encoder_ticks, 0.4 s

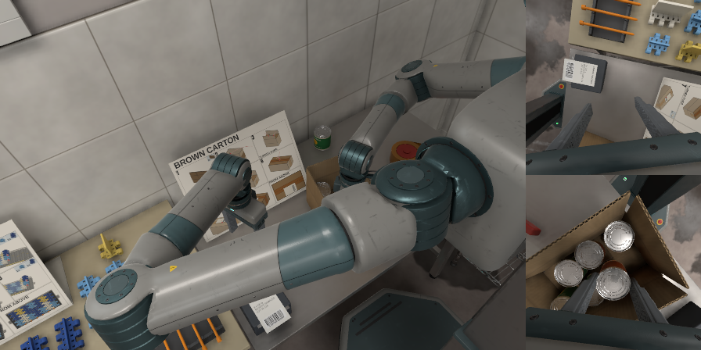R joints 63 3 -102 114 59 -88 77, 341 100 125, 0 3 -100, -61 79 2, 64. L joints 77 80 -96 135 75 -78 -13, 384 403 243, 0 0 -100, 94 35 0, 88. Torso joints 871. Base. Camera -115 560 1077, 59 -27 -76, -52 -85 -10
2760,2079,887,3342,2717,1043,2920,64,2920,2961,961,3584,2897,1155,1897,88,871,0,0,2048

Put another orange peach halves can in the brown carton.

2741,2079,869,3281,2701,1071,2879,54,2920,2961,961,3584,2897,1155,1897,88,871,0,0,2048
